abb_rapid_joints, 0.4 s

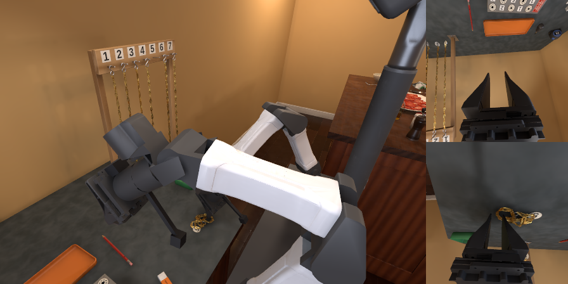R joints 51 32 106 27 116 59, 345 -9 799, 48 -10 -87, 19 98 -1, 23. L joints -11 -22 103 48 90 -3, 370 360 1111, 76 14 -63, -15 99 4, 32. Camera 30 572 1497, 42 -76 -50, -86 -50 4
T_ROB_R: MoveAbsJ [51.2,31.9,106.4,27.3,115.7,58.7], vmax, fine, tool0;
T_ROB_R: g_MoveTo 22.8;
T_ROB_L: MoveAbsJ [-10.6,-21.9,103.5,47.8,89.8,-3.3], vmax, fine, tool0;
T_ROB_L: g_MoveTo 31.8;

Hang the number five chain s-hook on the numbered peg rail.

T_ROB_R: MoveAbsJ [51.4,32.6,106.9,26.3,116.2,59.2], vmax, fine, tool0;
